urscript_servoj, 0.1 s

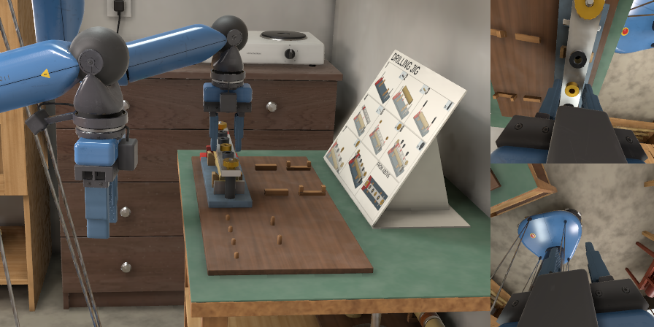R joints 5 -30 137 0 -107 -4, 244 -229 889, 0 0 -100, 0 -100 0, 46. L joints 20 -5 109 0 -104 -104, 386 324 840, 0 0 -100, -99 -11 0, 38. Torso joints 721. Base. Camera 445 -1202 1295, -1 95 -31, 100 2 4
servoj([0.0793, -0.5244, 2.3992, -0.0020, -1.8756, -0.0755]) # right
rq_move(131) # right
servoj([0.3431, -0.0808, 1.8990, 0.0026, -1.8171, -1.8079]) # left
rq_move(151) # left
set_torso([0.721])
set_base([0.000, 0.000, 0.0000])

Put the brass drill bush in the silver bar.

servoj([0.3429, -0.0817, 1.9001, 0.0025, -1.8161, -1.8076]) # left
rq_move(136) # left
set_base([0.000, 0.000, -0.0001])
